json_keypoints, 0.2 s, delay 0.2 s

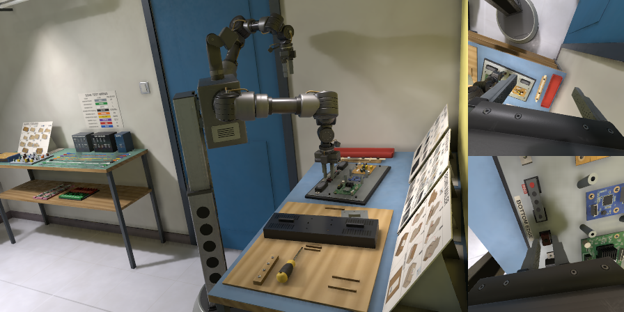R 498 -77 46, 0 0 -100, 78 -62 0, 24. L 431 290 509, 0 0 -100, 44 90 0, 110. Base. Camera 25 -1750 738, 2 95 -30, 99 -7 -15
{"right": {"points": [498.0, -77.7, 166.3, 480.8, -63.7, 46.3, 515.2, -90.9, 46.2]}, "left": {"points": [430.9, 289.6, 628.7, 459.2, 348.2, 508.8, 402.3, 231.4, 508.7]}, "base": [0.0, 0.0, 0.000]}

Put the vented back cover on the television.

{"right": {"points": [491.4, -134.4, 222.1, 470.4, -118.4, 102.2, 512.1, -150.2, 102.1]}, "left": {"points": [430.3, 289.7, 628.9, 458.7, 348.3, 509.0, 401.7, 231.4, 508.8]}}
